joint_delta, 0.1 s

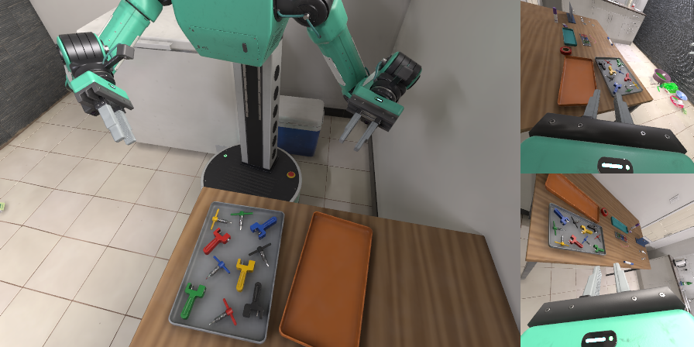R joints 49 25 -43 116 -129 66 -55, 605 14 1058, 50 71 -50, 60 12 79, 24. L joints -26 25 53 140 -102 71 -16, 386 446 1001, 86 -29 -42, -26 -96 13, 27. Torso joints 627. Camera 876 428 1408, -60 -26 -76, -38 93 -1

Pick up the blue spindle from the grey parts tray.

R551477416476408545443500 L550556382498381511583500
